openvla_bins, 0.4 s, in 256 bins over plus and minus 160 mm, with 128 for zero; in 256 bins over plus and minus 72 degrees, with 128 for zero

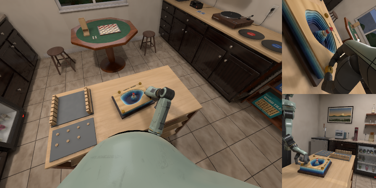R 86 33 886, 16 37 92, -76 -54 35, 9, tips 22 36 128, 24 76 130, 8 52 80, -13 49 71. Base. Camera 796, 0 -59 -80

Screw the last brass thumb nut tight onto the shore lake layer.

128 131 128 119 148 180 0 129 130 127 128 127 128 128 129 127 128 129 126 128 128 128
